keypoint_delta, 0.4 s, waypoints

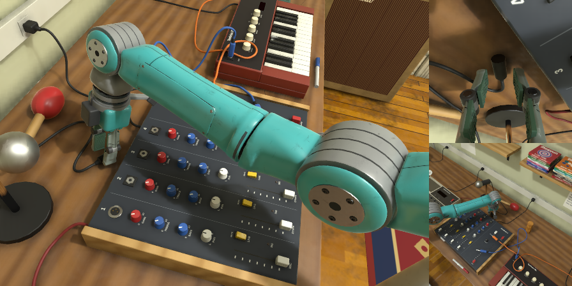R -166 541 402, -19 97 -17, 65 0 -76, 34. Camera 576, 9 77 63, 99 -12 0

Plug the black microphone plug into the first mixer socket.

R498516499500500498500500498
